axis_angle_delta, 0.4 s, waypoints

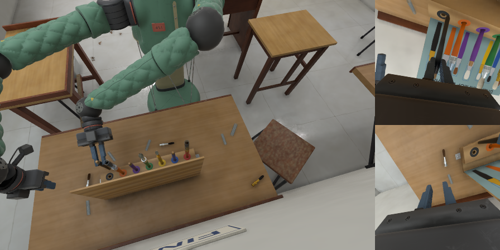R 830 -558 191, 0 0 -100, 11 99 0, 26. L 781 -391 161, 93 2 -36, -4 100 -5, 14. Base. Camera 1032 -122 807, -44 11 -89, 25 97 0

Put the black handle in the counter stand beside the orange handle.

right position: 0.0 0.0 0.0; rotation: -0.52 -0.85 0.03 0.3
left position: 2.1 -1.4 -0.7; rotation: 0.63 -0.68 -0.37 4.9; gripper: 0.0
base: 0.0 0.0 0.0
